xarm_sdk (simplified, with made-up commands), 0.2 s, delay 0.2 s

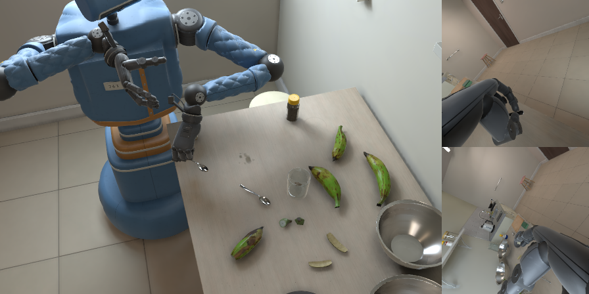R 515 94 434, 42 90 -3, 82 -40 -42, 96, tips 17 -13 122, 29 106 124, 6 107 125, -18 107 121. L 487 135 63, 0 0 -100, -83 55 0, 0, tips 17 -35 108, 24 -52 108, 6 -44 65, -13 -41 58. Camera 1473 66 1236, -64 13 -76, 24 97 -4
right.set_servo_cartesian([514.9, 94.5, 433.6, -94.6, -65.3, -21.0])
right.set_gripper_position(850)
right.move_thumb(16.8, -12.7, 121.9)
right.move_index(29.1, 105.9, 123.5)
right.move_middle(5.6, 107.0, 124.6)
right.move_ring(-18.0, 106.8, 121.1)
left.set_servo_cartesian([486.9, 135.1, 62.9, 179.8, 0.0, -123.7])
left.set_gripper_position(0)
left.move_thumb(17.2, -35.2, 107.7)
left.move_index(24.4, -51.7, 108.4)
left.move_middle(5.6, -44.0, 65.1)
left.move_ring(-13.4, -41.4, 58.5)

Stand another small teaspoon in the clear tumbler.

right.set_servo_cartesian([515.1, 94.6, 433.3, -94.5, -65.4, -21.1])
left.set_servo_cartesian([486.9, 134.9, 67.0, 179.8, 0.0, -123.7])
left.move_thumb(18.3, -39.1, 106.0)
left.move_index(24.4, -48.6, 107.4)
left.move_middle(5.6, -44.0, 65.8)
left.move_ring(-13.2, -41.4, 58.4)
